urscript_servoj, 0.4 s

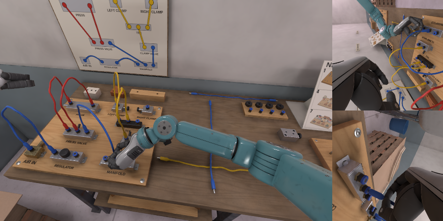R joints 51 14 -69 88 91 -46 -129, 420 137 103, 49 72 -49, -86 50 -13, 0, tips 18 38 106, 19 52 108, 6 46 62. L joints 47 63 -16 101 106 -70 -96, 522 318 337, 75 -16 -64, 20 98 0, 10, tips 18 -29 106, 18 -65 108, 6 -43 75. Torso joints 347. Base. Head -7 46. Camera 132 -11 585, 69 -9 -72, -13 -99 0
servoj([0.8858, 0.2477, -1.1972, 1.5311, 1.5855, -0.8023, -2.2554]) # right
rq_move(255) # right
set_thumb([0.018, 0.038, 0.106]) # right
set_index([0.019, 0.052, 0.108]) # right
set_middle([0.006, 0.046, 0.062]) # right
servoj([0.8157, 1.1055, -0.2757, 1.7652, 1.8551, -1.2262, -1.6721]) # left
rq_move(228) # left
set_thumb([0.018, -0.029, 0.106]) # left
set_index([0.018, -0.065, 0.108]) # left
set_middle([0.006, -0.043, 0.075]) # left
set_torso([0.347])
set_base([0.000, 0.000, 0.0000])
set_head([-0.1276, 0.8004])

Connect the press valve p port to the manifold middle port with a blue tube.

servoj([0.8696, 0.2405, -1.2019, 1.4924, 1.5933, -0.8068, -2.2912]) # right
set_thumb([0.021, 0.062, 0.089]) # right
set_index([0.024, 0.030, 0.090]) # right
servoj([0.8241, 1.1012, -0.2796, 1.7589, 1.8531, -1.2309, -1.6720]) # left
rq_move(227) # left
set_index([0.018, -0.065, 0.107]) # left
set_torso([0.346])
set_base([0.000, 0.000, -0.0002])
